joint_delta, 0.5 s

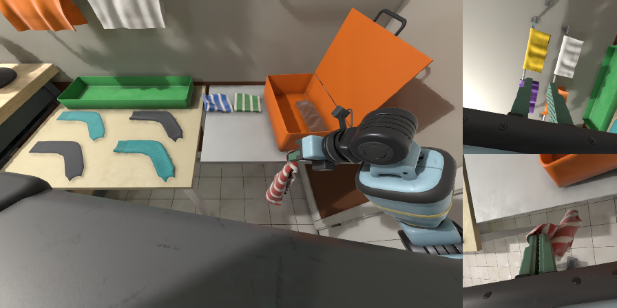R joints 62 32 -33 131 55 -103 52, 441 -131 921, 30 35 -89, 22 -93 -30, 2. L joints 119 120 -34 133 98 -50 -60, 323 450 1357, 100 -2 -6, -6 -1 -100, 23. Torso joints 409. Base. Head 9 57. Camera 181 11 1301, 53 9 -84, 16 -99 0

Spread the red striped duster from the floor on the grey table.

R648464430490570452819498 L500500499500501500499500
